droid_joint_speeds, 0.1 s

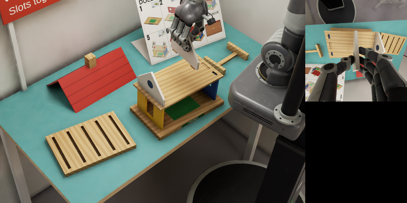R joints -1 -10 9 134 -7 62 -86, 387 91 351, 5 12 -99, 28 95 13, 3, tips 0 -14 175, 30 12 178, 0 12 178, -30 11 178. Torso joints 818. Camera -325 1272 1443, 41 -57 -72, -79 -61 3

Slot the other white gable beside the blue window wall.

[0.20, 0.03, -0.42, 0.29, 0.07, -0.30, -0.64, 1.00, 0.000, 0.000, 0.000, 0.000, 0.000, 0.000, 0.000, 0.000, 0.000, 0.000, 0.000, 0.000, 0.000]
